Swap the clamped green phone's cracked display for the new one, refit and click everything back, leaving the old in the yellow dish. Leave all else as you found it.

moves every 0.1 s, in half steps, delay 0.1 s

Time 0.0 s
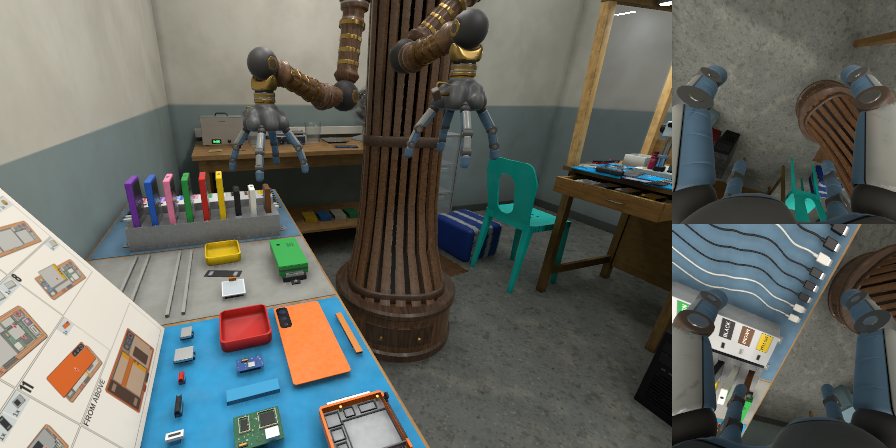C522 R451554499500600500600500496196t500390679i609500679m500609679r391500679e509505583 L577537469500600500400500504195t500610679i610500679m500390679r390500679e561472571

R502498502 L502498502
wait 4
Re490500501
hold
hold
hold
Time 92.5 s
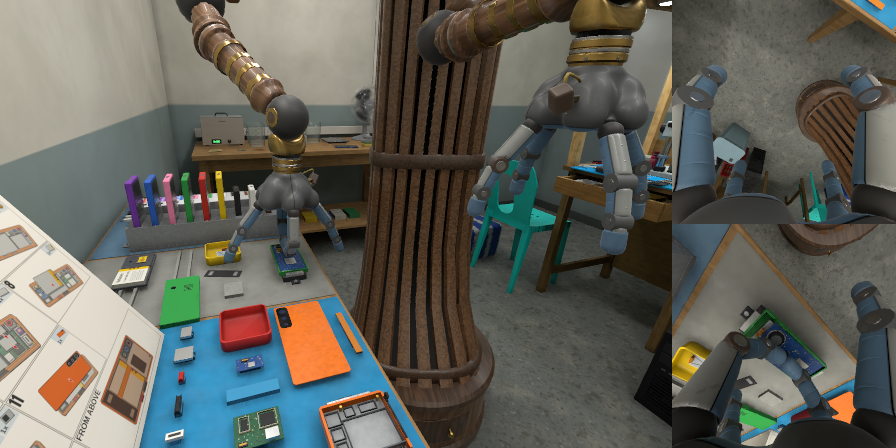C522 R475583413497600497533498406000t500491662i621500675m500509662r378500675e422452479 L578537360500600500400500503195t500610679i610500679m500390679r390500679e560472463

R500504502503500494500t500504497m500497498
R498500502501500496500
hold
R502498502500500498500
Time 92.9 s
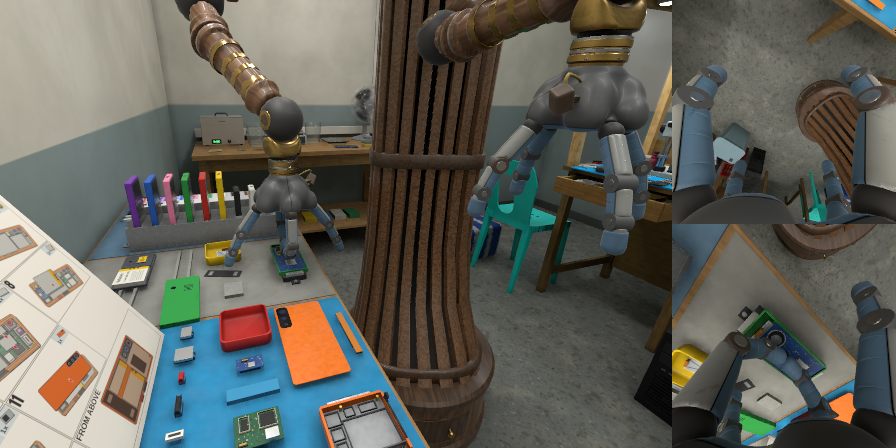C522 R475584413500600498533498406000t500491662i621500675m500509663r378500675e421451479 L578537360500600500400500503195t500610679i610500679m500390679r390500679e560472463

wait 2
Rt500502498m500497498
Rt500501499m500499499
Rt500499500m500501500
Rt500498500m500502500
Rt500496500i504500498m500504500r496500498
Rt500495500i514500491m500506500r486500491
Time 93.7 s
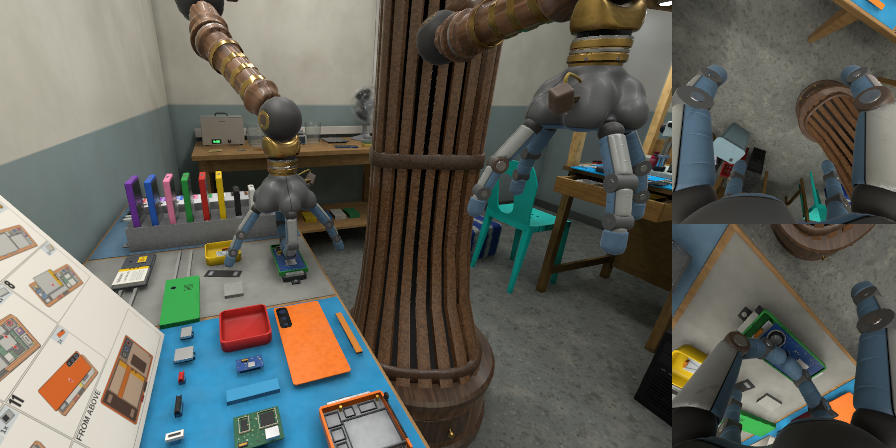C522 R475584413501600498533498406000t500490662i621500675m500510663r378500675e421451479 L578537360500600500400500503195t500610679i610500679m500390679r390500679e560472463

Ri516500490r484500490
Rt500497501i516500489r485500489
Ri512500491r488500491
Ri508500493r492500493
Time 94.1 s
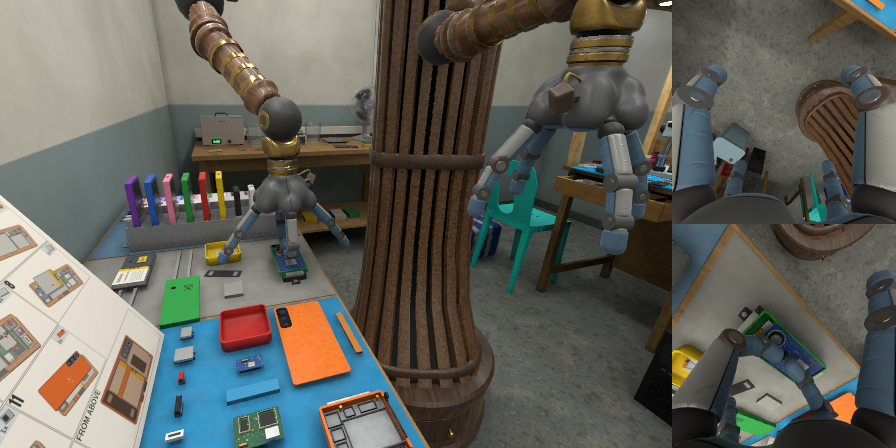C522 R475584413501600498533498406011t500485662i637500665m500515663r363500665e421451479 L578537360500600500400500503195t500610679i610500679m500390679r390500679e560472463

Ri505500495
R500494502i503500497r498500498
R500488502
R502484502r497500497
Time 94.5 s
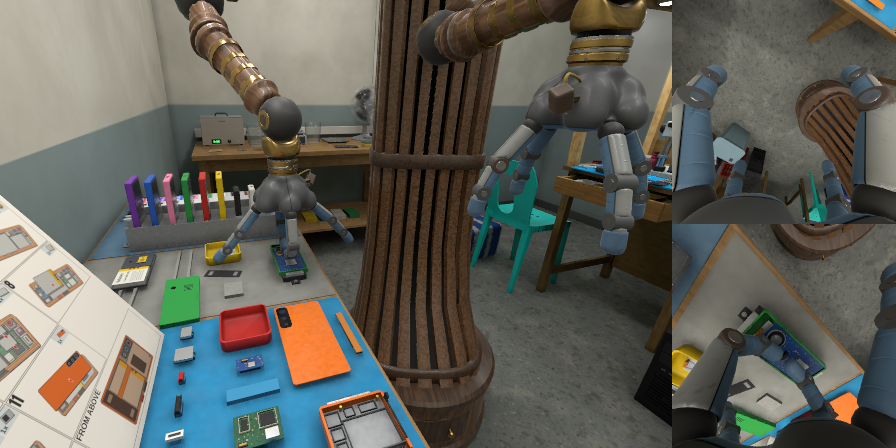C522 R475583413501600498533498406012t500484663i645500658m500515663r358500661e421451479 L578537360500600500400500503195t500610679i610500679m500390679r390500679e560472463

R502480502500502500500r495500496
R500484502500516502500
R498490500500528502500
R500494500502534500500r497500497
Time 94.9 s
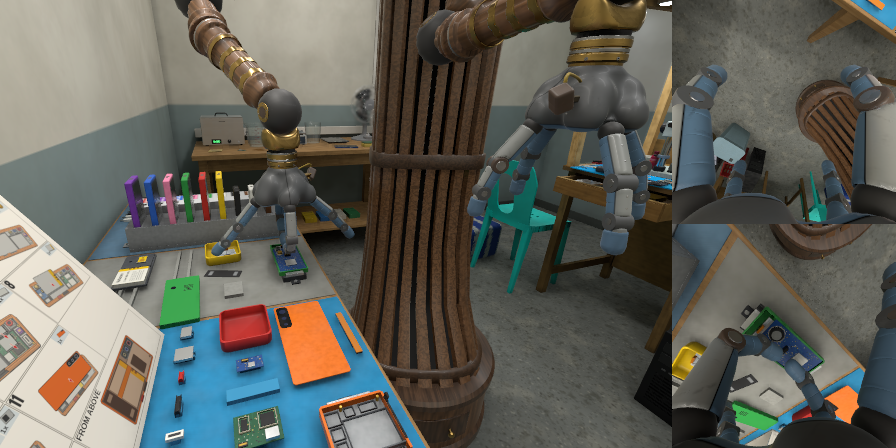C522 R475580413501600498528498404012t500484663i645500658m500515663r356500660e420450481 L578537360500600500400500503195t500610679i610500679m500390679r390500679e560472463

R500492498502534500500
R497490496500534502500
R497488496500534502500r497500497
R497488496500534500500
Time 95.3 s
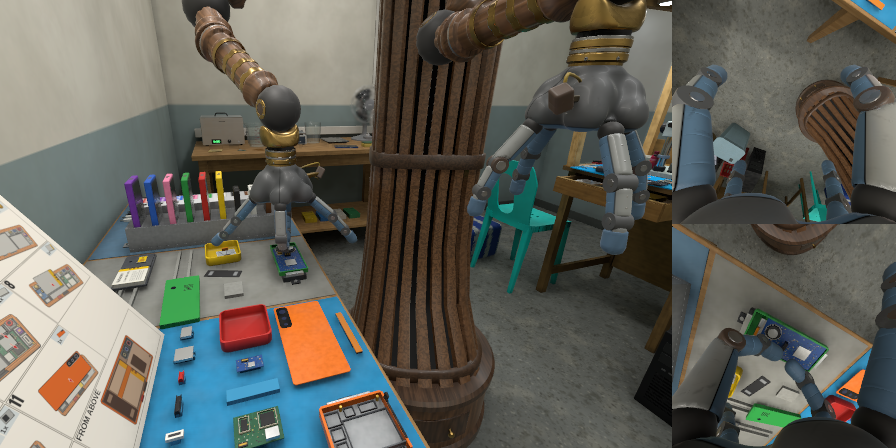C522 R474579412500600499503499400012t500484663i645500658m500515663r357500660e423455487 L578537360500600500400500503195t500610679i610500679m500390679r390500679e560472463

R495488497500534500500
R498490498500534500500
R498490498500534502500
R500492498500534502500e512516511
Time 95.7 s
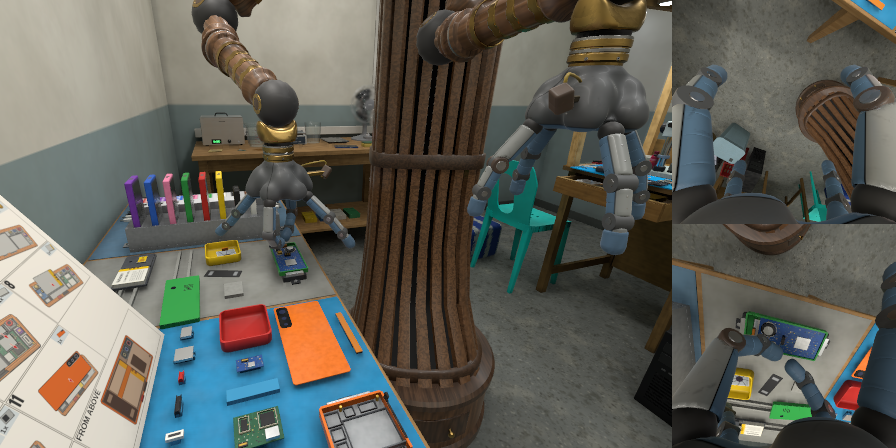C522 R473576411500600500476500403012t500484663i645500658m500515663r357500660e426459492 L578537360500600500400500503195t500610679i610500679m500390679r390500679e560472463

R500494498500532500500e504506499
R498496500500520500500
R500498502
hold
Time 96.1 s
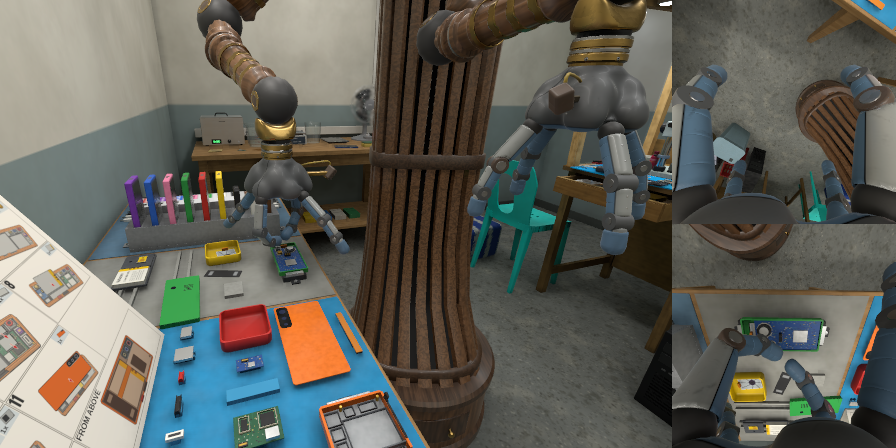C522 R472575411500600500456500410012t500484663i645500658m500515663r357500660e427461494 L578537360500600500400500503195t500610679i610500679m500390679r390500679e560472463

hold
Rt500496503i499500501m500504503r498500498
Rt500476514i491500508m500524515r506500505
Rt500449520i478500516m500554521r520500513
Rt500429514i469500518m500578514r529500516
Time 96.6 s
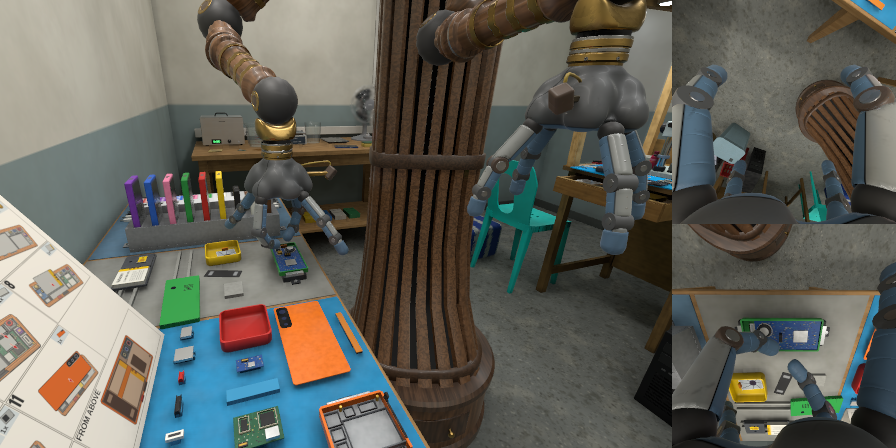C522 R472575411500600500456500410039t500470673i641500661m500528672r361500664e427461494 L578537360500600500400500503195t500610679i610500679m500390679r390500679e560472463

Rt500435502i472500514m500571502r525500512
Rt500455495m500546495
hold
Ri498500501
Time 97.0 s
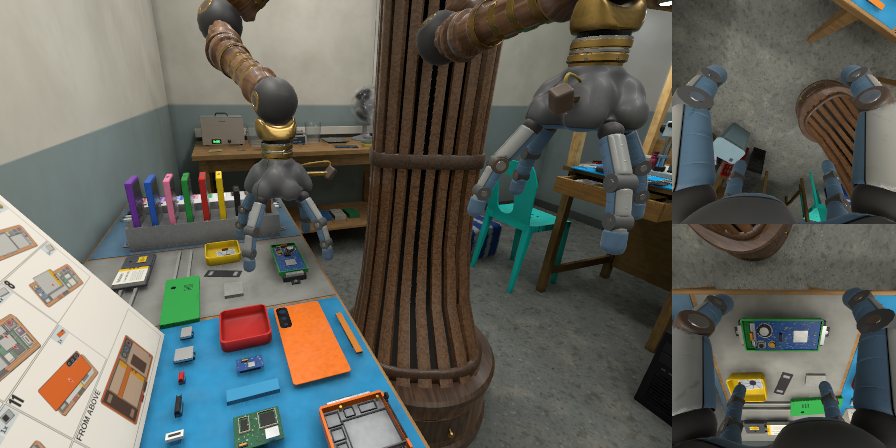C522 R472575411500600500456500410192t500394680i611500678m500606680r390500679e427461494 L578537360500600500400500503195t500610679i610500679m500390679r390500679e560472463

Rm500502499
hold
R494498501t500510500i493500500m500495499r506500500
R477496497t500513500i488500500m500489500r511500500
